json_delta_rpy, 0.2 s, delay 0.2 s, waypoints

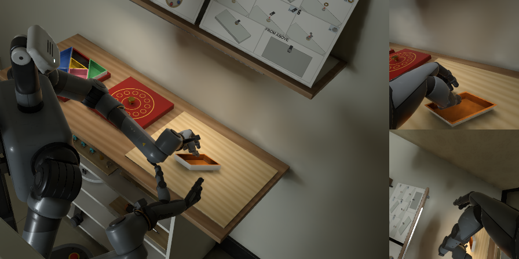R 354 -317 407, 53 84 13, 82 -48 -31, 96, tips 17 -13 122, 29 106 123, 6 107 125, -18 107 121. L 623 28 65, 51 -21 -83, -36 -93 1, 20, tips 16 -29 124, 25 -65 125, 6 -65 124, -13 -40 67. Base. Camera -78 -1035 1399, 39 61 -69, 89 -44 12

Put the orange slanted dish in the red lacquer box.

{"right": {"position": {"x": 0.1, "y": 0.3, "z": -0.3}}, "left": {"position": {"x": 1.4, "y": -0.3, "z": -30.5}, "rotation": {"roll": 0.0, "pitch": 0.1, "yaw": 0.1}, "grip": 0.20, "thumb": {"thumb_x": 0.1, "thumb_y": 0.0, "thumb_z": 0.0}, "index": {"index_x": 0.1, "index_y": -0.1, "index_z": 0.0}, "middle": {"middle_x": 0.0, "middle_y": 0.8, "middle_z": -0.1}, "ring": {"ring_x": -0.1, "ring_y": 0.0, "ring_z": 0.1}}, "base": {"forward": 0.0, "left": 0.0, "turn_left": 0.1}}
